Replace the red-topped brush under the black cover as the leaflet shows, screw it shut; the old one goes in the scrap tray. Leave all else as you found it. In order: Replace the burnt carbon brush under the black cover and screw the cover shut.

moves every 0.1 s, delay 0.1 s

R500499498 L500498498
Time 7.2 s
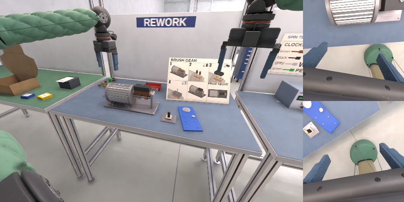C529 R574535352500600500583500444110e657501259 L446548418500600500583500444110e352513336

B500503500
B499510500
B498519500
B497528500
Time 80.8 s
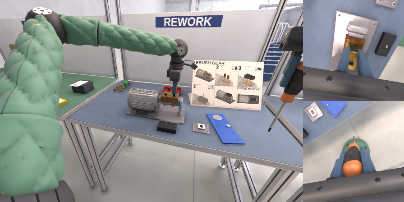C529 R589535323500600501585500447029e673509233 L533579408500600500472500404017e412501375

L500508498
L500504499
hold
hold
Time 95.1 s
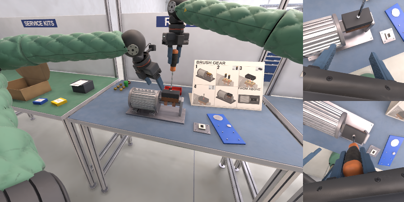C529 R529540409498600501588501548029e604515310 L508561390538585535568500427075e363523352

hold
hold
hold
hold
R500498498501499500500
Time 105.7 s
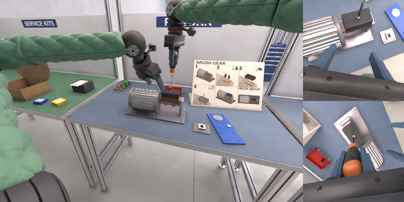C529 R529542410501600498425499434029e597494303 L508561390538585536568500427075e363523353

R500501498500558499500
R500501498500558499500e484489498
R500501498500557499500
R500501498500559499500
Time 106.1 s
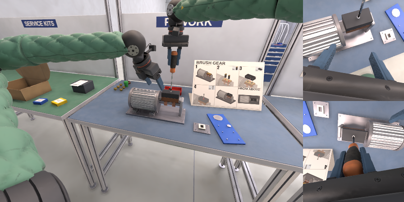C529 R529542410499600498401499514029e593487300 L508561390538585536568500427075e363523353

R500501498500560499500e481488498
R500501498500560499500
R500501498500561499500
R500501499499559500500e475488498
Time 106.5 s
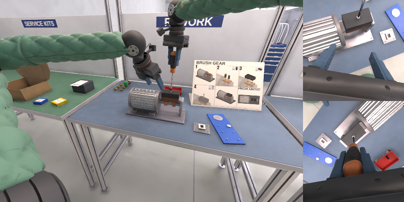C529 R529542410497600499449499586029e588479296 L508561390538585536568500427075e363523353

R500501499499560500500
R500501498500561499500
R500501498500561499500
R501501498499560499500
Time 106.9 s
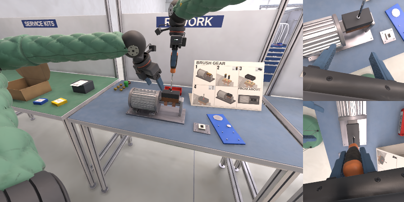C529 R529542410497600502535499594029e578471291 L508562390538585536568500427075e363523353

R501501498499557500500
R501499498500537499500
R500497498500516499500
R501495498
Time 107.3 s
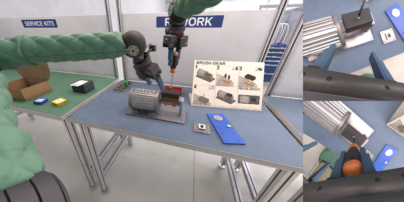C529 R529542410498600503585500552029e571467289 L508562390538585536568500427075e364523353

R501493497500497499500
R501494497500477499500
R500496497500455500500e515520516
R500498498500444501500
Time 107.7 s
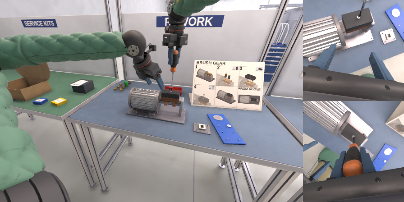C529 R529540410499600502572499570029e575468290 L508561390538585536568500427075e364523353

R501499499500440500500
R501499499500440500500
R500498498500441500500
R499498497500441500500e512526518
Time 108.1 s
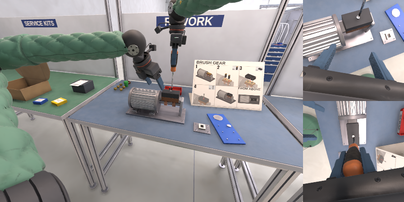C529 R529540410498600500490500600029e585477294 L508561390538585536568500427075e363523352

R500499497500441500500
R501499497500439500500
R501499498500441500500
R500499498500441500500e503524516
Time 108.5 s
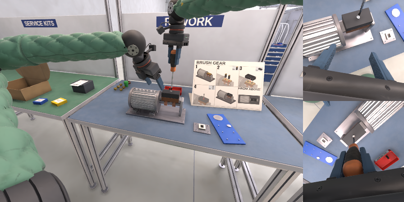C529 R529540409499600498416500555029e592485299 L508561390538585536568500427075e363523353

R500499498500443500500
R500498498500443500500
R501498498500444500500
R501498498500444500500e501520512
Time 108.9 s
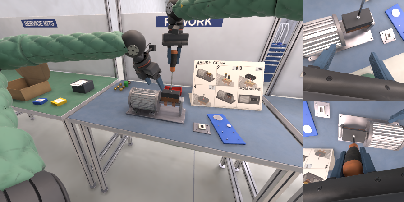C529 R529541409501600498402500482029e595490301 L508561390538585536568500427075e363523352

R501499499500443500500
R500498499500443500500
R500499498500443500500
R500499498500443500500e499518510
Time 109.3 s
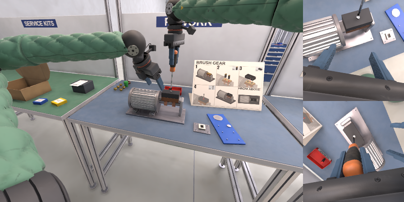C529 R529541409502600499448500414029e598497304 L508561390538585536568500427075e363523352

R501499499500443500500
R500498499500444500500
R500499498500444500500
R500498498500443500500
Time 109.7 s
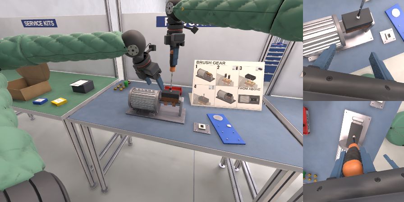C529 R529541410502600501541500409029e602504307 L508561390538585536568500427075e363523352

R500498499500444500500e497516509
R500499499500444500500
R500498498500444500500
R500499498500446500500
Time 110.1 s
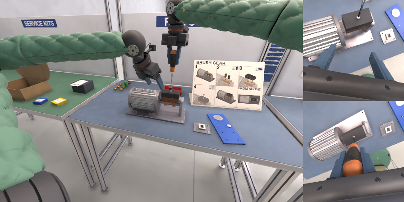C529 R529541410500600503595500470029e604510308 L508561390538585536568500427075e363523352

R500498498500445500500
R500499498500446499500
R500498498500465499500
R500498498500485500500
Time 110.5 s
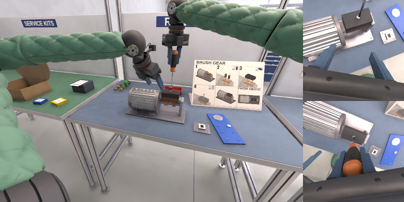C529 R529541410499600502589500546029e604515310 L508561390538585536568500427075e363523352

R500498498
hold
hold
R500498498501500500500
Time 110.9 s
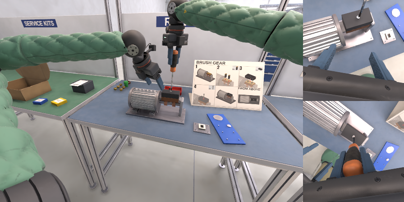C529 R529541410499600502586500551029e605515310 L508561390538585536568500427075e363523352

hold
R500499498501500501500
hold
R500500498
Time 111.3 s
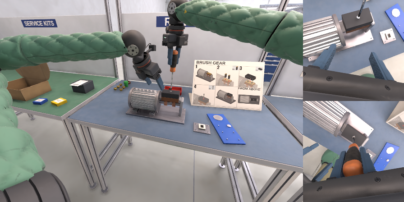C529 R528541409498600503586500551029e605515310 L508561390538585536568500427075e363523352

R500501498
R500502499
R500501498500502500500e494503503
R500501498500519500500e493498502
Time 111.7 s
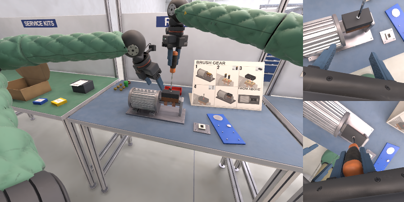C529 R528542410498600503586500550029e605515310 L508561390538585536568500427075e363523352

R501501498500539500500
R501501499500551500500
R501501499500555500500
R500501499500556500500
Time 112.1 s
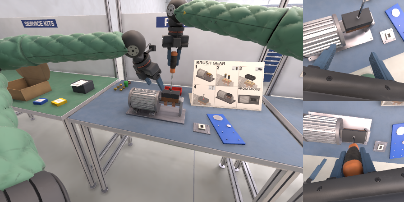C529 R529542410501600504599500485029e604511309 L508562390538585536568500427075e363523353

R501501498500557500500e488492501
R501501498500557501500
R500501498500556500500
R500501498500557500500
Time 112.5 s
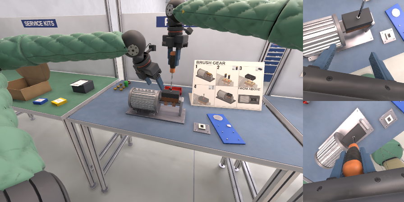C529 R529542410503600502554500416029e602505307 L508561390538585536568500427075e363523353

R500501498500558500500e487491501
R500501498500557500500
R499501497500557499500
R499501497500557499500
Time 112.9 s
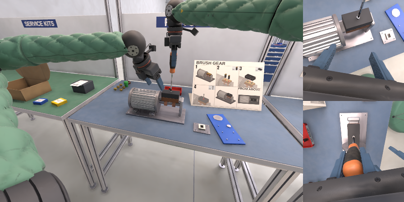C529 R529542410503600499482500402029e600501306 L508562390538585536568500427075e363523353

R500501498500557500500e486492500
R500501498500557500500
R500501497500557500500
R499501498500558499500
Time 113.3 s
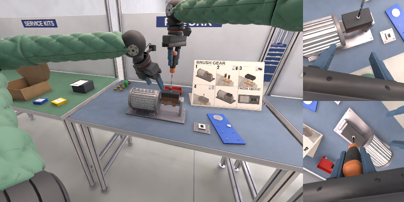C529 R529542409501600497409500458029e596494303 L508561390538585536568500427075e363523353

R500501498500558500500
R499501498499558500500e485490499
R500501498499558500500
R499501498499557499500
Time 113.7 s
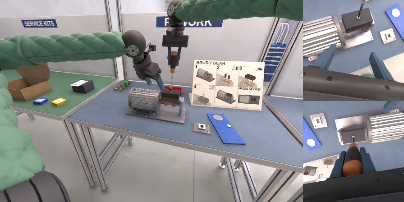C529 R529542410498600497405499531029e594489301 L508561390538585536568500427075e363523353

R499501498500558500500
R499501498500559500500e480487497
R500501498499560500500
R499501499499560500500
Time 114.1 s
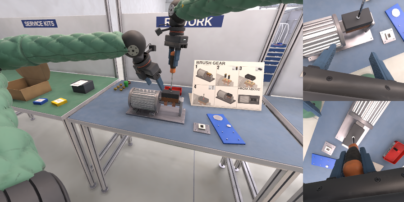C529 R528542410496600500474499597029e588479295 L508561390538585536568500427075e363523353

R500501499499559500500
R500501499499561500500
R501501498499560500500e467487497
R500501498499560499500
